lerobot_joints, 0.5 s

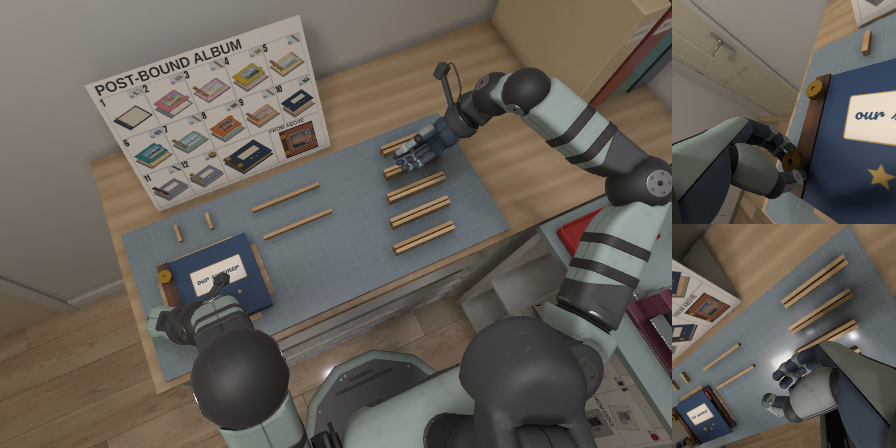R joints 122 52 76 89 69 -44 45, 508 -174 187, -2 96 -28, 16 -27 -95, 17, tips 13 24 104, 17 54 105, 3 54 105, -11 55 102. L joints 158 -5 -6 136 22 1 50, 404 330 62, -1 0 -100, -55 -84 0, 19, tips 13 -24 104, 20 -56 106, 5 -54 105, -9 -34 54. Torso joints 637. Base. Camera 154 119 952, 33 -15 -93, -40 -92 1
{"right_j1.pos": 122.0, "right_j2.pos": 51.9, "right_j3.pos": 75.9, "right_j4.pos": 89.3, "right_j5.pos": 69.0, "right_j6.pos": -43.7, "right_j7.pos": 44.8, "right_grip.pos": 22, "right_thumb_x.pos": 12.8, "right_thumb_y.pos": 24.0, "right_thumb_z.pos": 104.1, "right_index_x.pos": 17.4, "right_index_y.pos": 54.0, "right_index_z.pos": 105.5, "right_middle_x.pos": 3.2, "right_middle_y.pos": 54.1, "right_middle_z.pos": 105.4, "right_ring_x.pos": -10.7, "right_ring_y.pos": 54.9, "right_ring_z.pos": 101.7, "left_j1.pos": 157.7, "left_j2.pos": -5.0, "left_j3.pos": -6.0, "left_j4.pos": 136.3, "left_j5.pos": 22.4, "left_j6.pos": 0.9, "left_j7.pos": 50.2, "left_grip.pos": 23, "left_thumb_x.pos": 13.3, "left_thumb_y.pos": -23.8, "left_thumb_z.pos": 104.3, "left_index_x.pos": 20.2, "left_index_y.pos": -56.3, "left_index_z.pos": 105.6, "left_middle_x.pos": 5.0, "left_middle_y.pos": -54.1, "left_middle_z.pos": 105.4, "left_ring_x.pos": -8.7, "left_ring_y.pos": -34.0, "left_ring_z.pos": 54.3, "t1.pos": 637.2, "forward.pos": 0.0, "left.pos": 0.0, "turn_left.pos": 0.0}

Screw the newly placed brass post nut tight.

{"right_j1.pos": 122.0, "right_j2.pos": 51.8, "right_j3.pos": 75.9, "right_j4.pos": 89.2, "right_j5.pos": 68.9, "right_j6.pos": -43.7, "right_j7.pos": 44.7, "right_grip.pos": 22, "right_thumb_x.pos": 13.0, "right_thumb_y.pos": 24.1, "right_thumb_z.pos": 104.2, "right_index_x.pos": 18.1, "right_index_y.pos": 54.8, "right_index_z.pos": 105.2, "right_middle_x.pos": 3.2, "right_middle_y.pos": 53.7, "right_middle_z.pos": 105.4, "right_ring_x.pos": -10.8, "right_ring_y.pos": 55.0, "right_ring_z.pos": 101.7, "left_j1.pos": 164.9, "left_j2.pos": 14.1, "left_j3.pos": -27.6, "left_j4.pos": 137.7, "left_j5.pos": -11.2, "left_j6.pos": 10.4, "left_j7.pos": -26.4, "left_grip.pos": 4, "left_thumb_x.pos": 13.3, "left_thumb_y.pos": -35.1, "left_thumb_z.pos": 100.6, "left_index_x.pos": 18.6, "left_index_y.pos": -48.5, "left_index_z.pos": 103.1, "left_middle_x.pos": 5.1, "left_middle_y.pos": -47.9, "left_middle_z.pos": 102.7, "left_ring_x.pos": -8.7, "left_ring_y.pos": -34.0, "left_ring_z.pos": 50.8, "t1.pos": 637.4, "forward.pos": 0.0, "left.pos": 0.0, "turn_left.pos": 0.0}
